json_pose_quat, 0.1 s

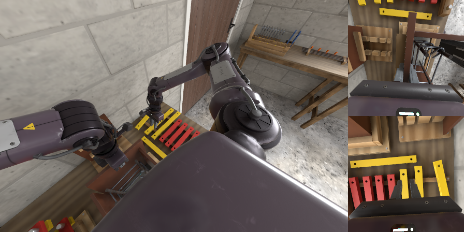R 460 -286 115, -1 26 -97, 100 0 -1, 21. L 345 -23 284, -1 7 -100, -100 0 1, 12. Base. Camera 104 -60 756, 38 -46 -80, -77 -64 0
{"right": {"position": [0.460, -0.286, 0.115], "rotation": [0.095, -0.701, -0.701, -0.091], "gripper": 0.021}, "left": {"position": [0.345, -0.023, 0.284], "rotation": [0.022, -0.706, 0.707, 0.030], "gripper": 0.012}, "base": [0.000, 0.000, 0.000]}

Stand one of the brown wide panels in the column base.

{"left": {"position": [0.344, -0.023, 0.281], "rotation": [0.012, -0.707, 0.706, 0.034], "gripper": 0.000}}
